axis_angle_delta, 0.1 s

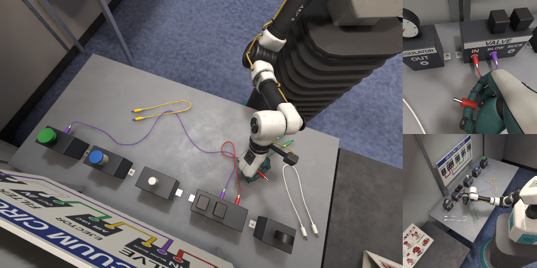R 482 -332 75, 17 52 -84, 55 -75 -36, 2, tips 19 34 106, 19 56 109, 7 45 63, -10 42 56, -22 42 51. Base. Camera 567 -541 718, -35 2 -94, 3 100 0

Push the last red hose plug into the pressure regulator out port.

position: 3.6 1.9 -0.7; rotation: 0.15 0.05 -0.99 18.2; gripper: 0.0; thumb: 0.0 1.0 -0.6; index: 0.3 -1.3 -0.8; middle: 0.0 0.0 0.0; ring: 0.0 0.0 0.0; little: 0.1 0.0 0.0
base: 0.0 0.0 0.0
